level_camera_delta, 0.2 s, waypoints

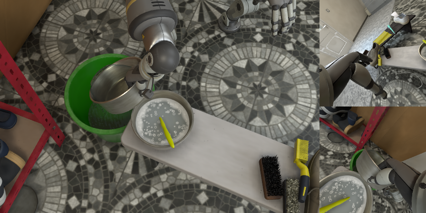R -64 921 476, 16 98 -14, -86 21 47, 0, tips 13 39 105, 18 48 106, 2 48 105, -11 50 101, -22 57 91. L 240 718 571, 0 100 0, -39 0 92, 81, tips 13 10 103, 18 -89 104, 3 -89 105, -11 -90 102, -24 -88 86. Camera 1052, -1 90 43, 100 1 0

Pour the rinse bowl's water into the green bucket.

R495498505496500494500t506542470i498475487m502488494r500497499l500500500 L500500500
